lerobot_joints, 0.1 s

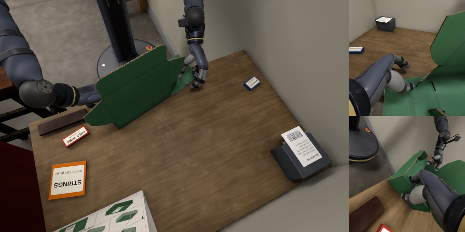R joints 61 29 -83 32 125 -71 -129, 602 -261 35, 22 9 -97, -36 93 0, 5, tips 16 34 125, 23 56 125, 6 52 124, -10 43 54, -22 42 51. L joints 25 14 -36 70 17 -31 66, 639 57 35, 22 -64 -74, -94 -33 0, 47, tips 15 -16 125, 24 -78 126, 6 -78 125, -10 -41 66, -21 -39 60. Torso joints 803. Base. Camera 957 -207 631, -32 23 -92, 48 87 5
{"right_j1.pos": 61.0, "right_j2.pos": 28.9, "right_j3.pos": -83.3, "right_j4.pos": 32.2, "right_j5.pos": 124.8, "right_j6.pos": -70.7, "right_j7.pos": -128.9, "right_grip.pos": 5, "right_thumb_x.pos": 16.0, "right_thumb_y.pos": 34.2, "right_thumb_z.pos": 124.6, "right_index_x.pos": 23.0, "right_index_y.pos": 55.7, "right_index_z.pos": 124.5, "right_middle_x.pos": 5.8, "right_middle_y.pos": 52.2, "right_middle_z.pos": 124.0, "right_ring_x.pos": -10.1, "right_ring_y.pos": 43.3, "right_ring_z.pos": 54.0, "right_little_x.pos": -21.9, "right_little_y.pos": 41.6, "right_little_z.pos": 51.0, "left_j1.pos": 24.9, "left_j2.pos": 13.6, "left_j3.pos": -36.3, "left_j4.pos": 70.1, "left_j5.pos": 17.2, "left_j6.pos": -31.0, "left_j7.pos": 66.3, "left_grip.pos": 49, "left_thumb_x.pos": 14.6, "left_thumb_y.pos": -16.2, "left_thumb_z.pos": 124.9, "left_index_x.pos": 23.9, "left_index_y.pos": -78.0, "left_index_z.pos": 125.7, "left_middle_x.pos": 6.4, "left_middle_y.pos": -77.8, "left_middle_z.pos": 125.3, "left_ring_x.pos": -9.6, "left_ring_y.pos": -40.6, "left_ring_z.pos": 65.8, "left_little_x.pos": -21.3, "left_little_y.pos": -39.4, "left_little_z.pos": 59.7, "t1.pos": 803.3, "forward.pos": 0.0, "left.pos": 0.0, "turn_left.pos": 0.0}

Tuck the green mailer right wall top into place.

{"right_j1.pos": 60.6, "right_j2.pos": 25.9, "right_j3.pos": -83.1, "right_j4.pos": 26.2, "right_j5.pos": 125.2, "right_j6.pos": -72.6, "right_j7.pos": -131.1, "right_grip.pos": 0, "right_thumb_x.pos": 17.2, "right_thumb_y.pos": 52.5, "right_thumb_z.pos": 118.6, "right_index_x.pos": 22.0, "right_index_y.pos": 49.9, "right_index_z.pos": 122.4, "right_middle_x.pos": 5.3, "right_middle_y.pos": 46.7, "right_middle_z.pos": 121.9, "right_ring_x.pos": -10.3, "right_ring_y.pos": 43.1, "right_ring_z.pos": 56.5, "right_little_x.pos": -21.6, "right_little_y.pos": 41.8, "right_little_z.pos": 52.0, "left_j1.pos": 25.7, "left_j2.pos": 13.1, "left_j3.pos": -36.6, "left_j4.pos": 68.4, "left_j5.pos": 17.7, "left_j6.pos": -30.4, "left_j7.pos": 65.9, "left_grip.pos": 49, "left_thumb_x.pos": 14.7, "left_thumb_y.pos": -16.2, "left_thumb_z.pos": 124.9, "left_index_x.pos": 23.9, "left_index_y.pos": -78.1, "left_index_z.pos": 125.6, "left_middle_x.pos": 6.4, "left_middle_y.pos": -78.2, "left_middle_z.pos": 125.2, "left_ring_x.pos": -9.6, "left_ring_y.pos": -40.6, "left_ring_z.pos": 65.9, "left_little_x.pos": -21.1, "left_little_y.pos": -39.4, "left_little_z.pos": 59.9, "t1.pos": 802.7, "forward.pos": 0.0, "left.pos": 0.0, "turn_left.pos": 0.0}
